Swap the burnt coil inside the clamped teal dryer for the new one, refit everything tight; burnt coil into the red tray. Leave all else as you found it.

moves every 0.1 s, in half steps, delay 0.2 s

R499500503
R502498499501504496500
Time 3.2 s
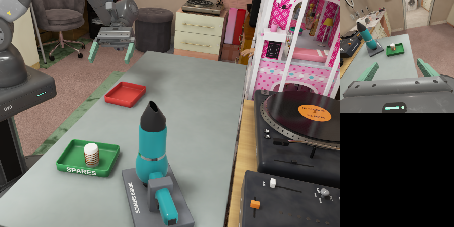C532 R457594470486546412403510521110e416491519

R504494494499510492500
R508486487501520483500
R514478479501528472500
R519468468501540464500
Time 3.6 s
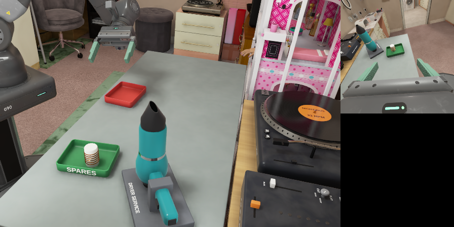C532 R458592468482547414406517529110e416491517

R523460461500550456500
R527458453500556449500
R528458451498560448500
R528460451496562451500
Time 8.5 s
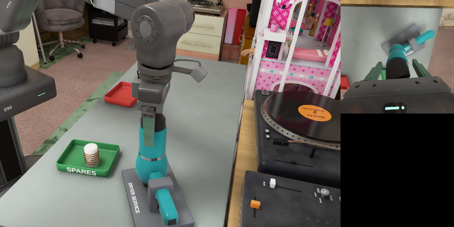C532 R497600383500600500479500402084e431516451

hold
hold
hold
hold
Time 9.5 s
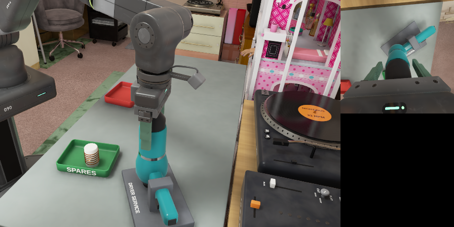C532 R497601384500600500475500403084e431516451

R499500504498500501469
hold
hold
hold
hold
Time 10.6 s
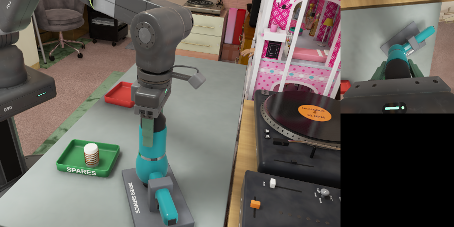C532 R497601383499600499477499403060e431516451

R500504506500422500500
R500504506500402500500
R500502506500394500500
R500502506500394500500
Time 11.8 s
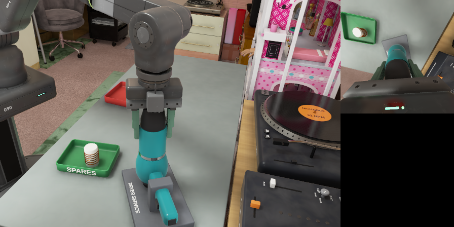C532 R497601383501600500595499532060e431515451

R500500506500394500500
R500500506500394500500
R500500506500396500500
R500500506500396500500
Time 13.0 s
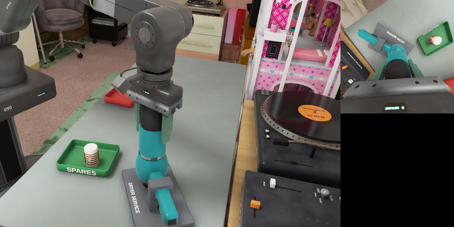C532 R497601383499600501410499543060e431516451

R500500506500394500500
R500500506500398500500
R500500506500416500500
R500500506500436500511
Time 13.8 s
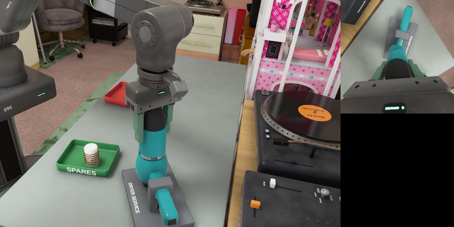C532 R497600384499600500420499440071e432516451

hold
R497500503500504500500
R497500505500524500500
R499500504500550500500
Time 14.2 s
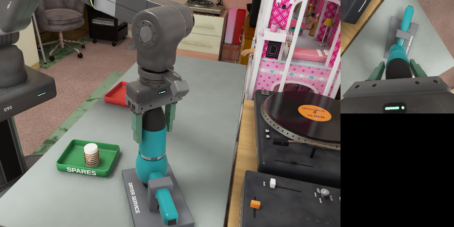C532 R497600384499600500419499441071e432516451

R499500504500576500500
R499502504498596501500
R497502505498606501500
R497500505500606500500
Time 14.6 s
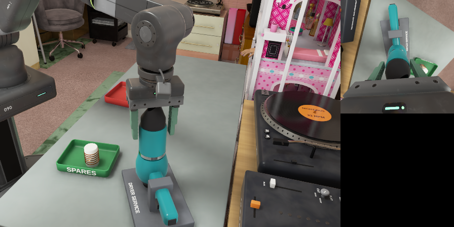C532 R497600384499600500400499491071e432516451

R499500503500606500500
R499500504500608500500
R499502504498608501500
R497500505498606501500
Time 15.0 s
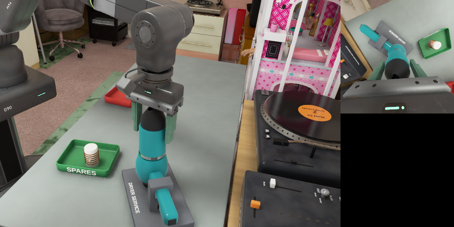C532 R497600384499600501426499567071e432516451

R497500505500606500500
R499500504500606500500
R499502504500606500500
R499502504500606500500
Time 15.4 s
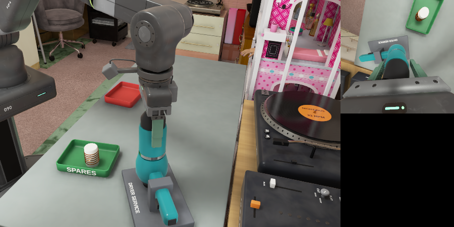C532 R497600384500600501497499600071e431516451

R497500505500606500500
R497500505500608500500
R499500504498608501500
R499500504498606501500
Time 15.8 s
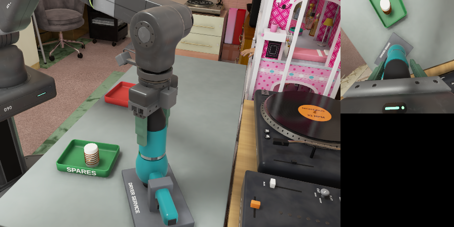C532 R497600384500600501571499571071e431516451

R499500504500606500500
R497500503499606498500
R497502503500606500500
R499500504500604500500
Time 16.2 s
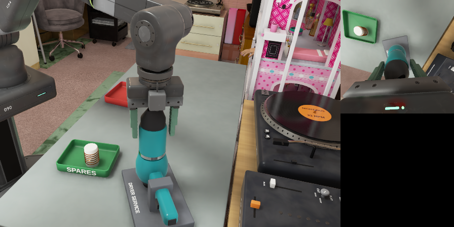C532 R497600384501600500600499497071e431515451

R499502504500586500500
R499500504500564500500
R497500505500536500500
hold
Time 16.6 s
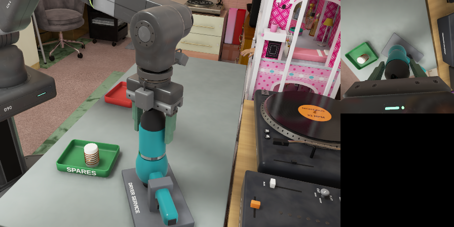C532 R497600384500600500578500437071e431516451

hold
R499500504498500501482
hold
hold
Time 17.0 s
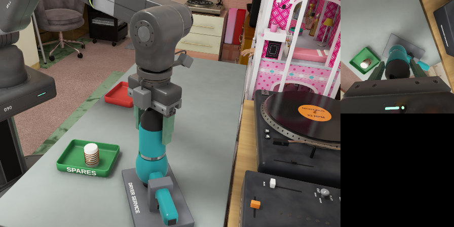C532 R497600384500600500574500433071e431515451

hold
hold
hold
hold
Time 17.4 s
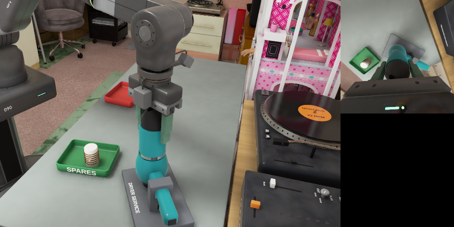C532 R497600384500600500574500433060e431515451

hold
R497502505499474498500
R497502505499446498500
R497502505500422500500
R497502505500404500500
R497502505500394500500
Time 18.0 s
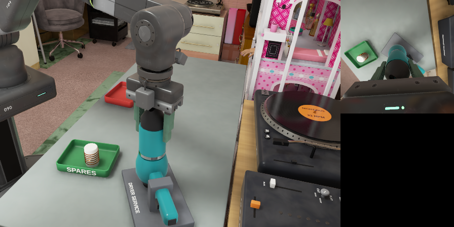C532 R497600384500600500593500464060e431515451

R497502503500394500500
R497502503500394500500
R497502503500392500500
R499502504500392500500
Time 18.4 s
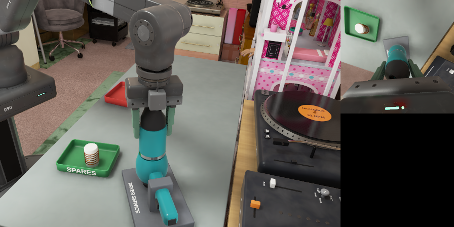C532 R496600384500600500591500542060e431515451

R499502504500394500500
R499502504500394500500
R499500503500394500500
R499500504500394500500
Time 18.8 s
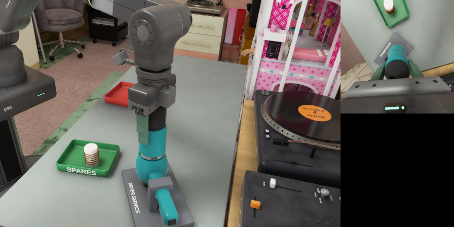C532 R496600384500600500531500595060e431515451

R499500504500394500500
R499500504501392502500
R499500504501392502500
R499500504501394502500
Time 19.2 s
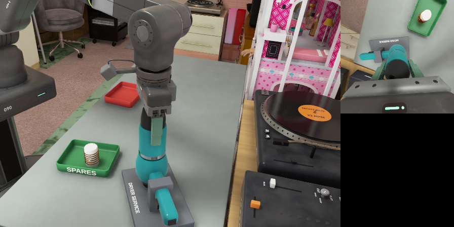C532 R496600383500600500453500588060e431515451

R499500504501394502500
R499500504500394500500
R500500506500394500500
R500500506498392501500
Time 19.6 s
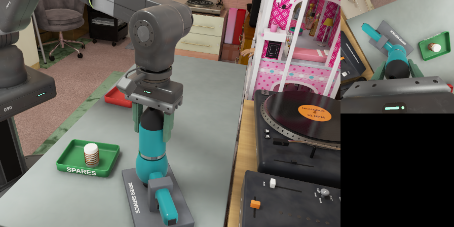C532 R496600383500600500404500526060e431516451

R500500506498396501500
R498500507498414501500
R497500505498436501511
R497500505498464501500
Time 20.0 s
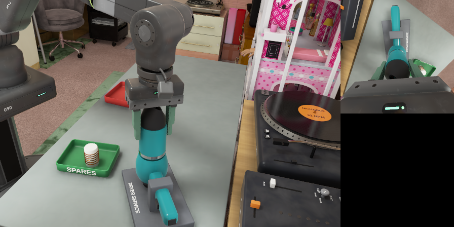C532 R497600383500600500411500454060e431516451

hold
hold
R499502504500504500500
R499502504500524500500
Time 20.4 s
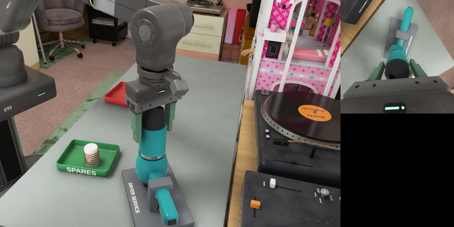C532 R497600383500600500420500440071e431516451

R497500503498546501500
R497500505498570501500
R499500504500590500500
R499500504500598500500
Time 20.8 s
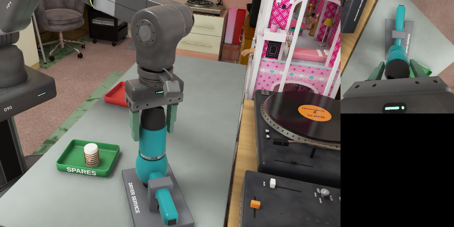C532 R497600383499600500405499469071e431516451

R497500505500598500500
R497502505500598500500
R499502504500598500500
R499500504500598500500
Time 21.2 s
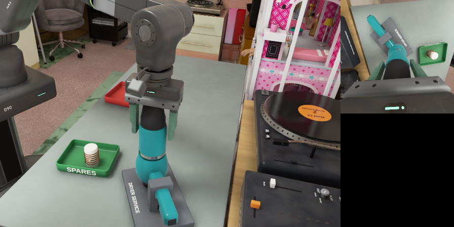C532 R497600383499600501409499542071e431516451

R497500505498598501500
R497500505498598501500
R499500504500598500500
R499500504500598500500
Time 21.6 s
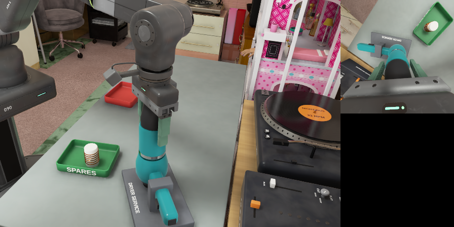C532 R497600383500600500462500593071e431516451

R497502503500598500500
R497502505500598500500
R497500505500598500500
R499500504500598500500
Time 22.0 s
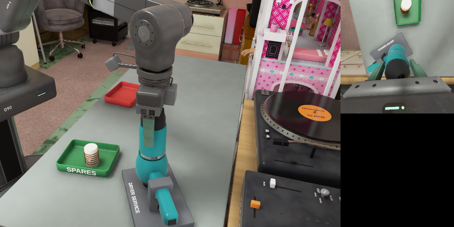C532 R497600383500600501535499594071e431516451

R499500504500596500500
R499500504500580500500
R497500505500560500500
R497500505500532500500
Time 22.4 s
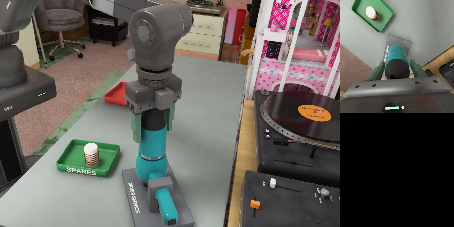C532 R497600383500600501587499549071e431516451

R497502505500510500500
R499502504
R499500504498500501482
hold
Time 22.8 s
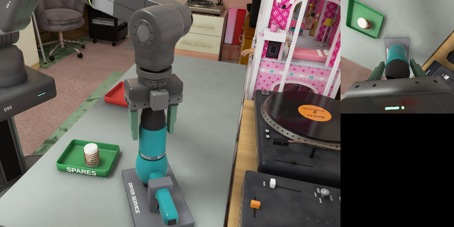C532 R497600383500600501593499536071e431516451

hold
hold
hold
hold
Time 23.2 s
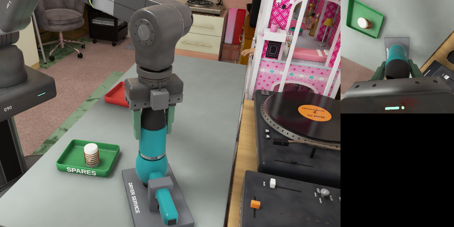C532 R497600383500600500593500536059e431515451

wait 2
R499502503500476500500
R499502503500448500500
R499502504500424500500
R499502504500406500500
R499502504500398500500
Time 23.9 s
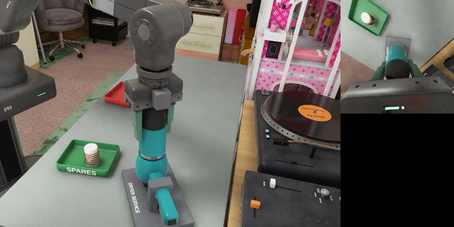C532 R497600383500600500581500559059e431516451

R499502504500396500500
R499502504500396500500
R499502504500398500500
R499502504500398500500
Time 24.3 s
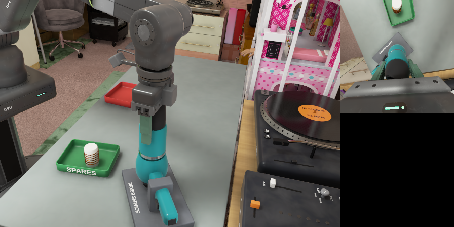C532 R497600383500600500516500599059e431516451

R497502505500396500500
R497500505500396500500
R497500505500396500500
R499500504500396500500
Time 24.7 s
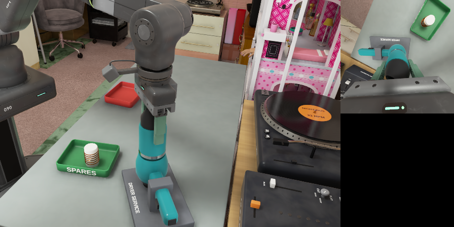C532 R496599383500600500442500581059e431516451

R499500504500398500500
R497500505500398500500
R497500505500400500500
R497500505500416500500
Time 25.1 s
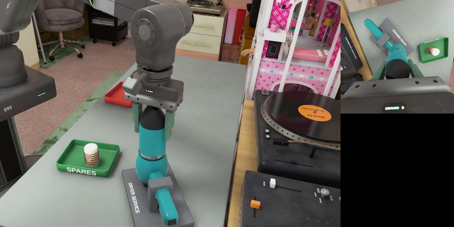C532 R497599383500600500401500516059e431516451

R497498505500438500500
R497494505500466500500
R497490505
R497492505
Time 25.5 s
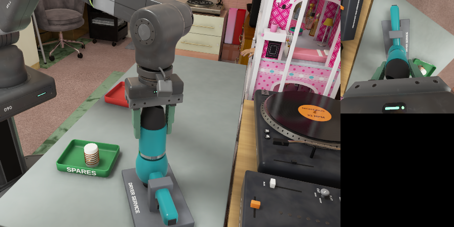C532 R497599383500600500408500461059e431515451

hold
hold
R501484502
R501464502
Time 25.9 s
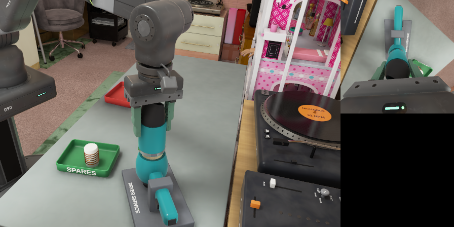C532 R496598384500600500409500459059e431515451

R499438504
R496422506
R481418500500504500500
R463430489500508500500
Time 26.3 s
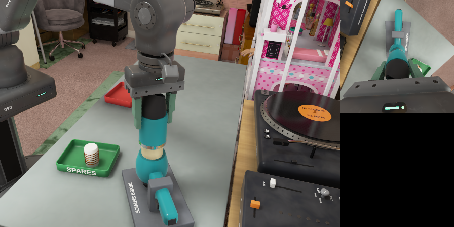C532 R497588383500600500409500459059e429513452

R437470477500514500500
R418512468500518500500
R413534466498520501500
R415540467499520503500
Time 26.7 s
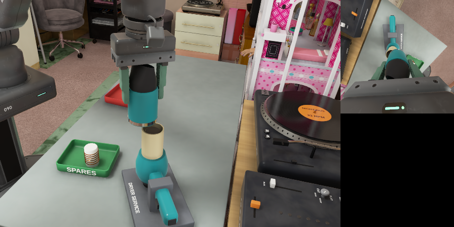C532 R486577379500600500406500467059e421506451

R423552471501518502500
R432566474500514500500
R450578483498510501500
R467586490498508501500
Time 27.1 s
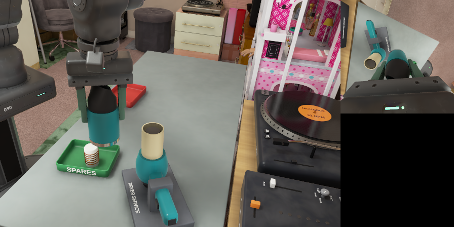C532 R469588371499600501402500480059e414503447

R482592497
R492594501
R497592503
R499588504
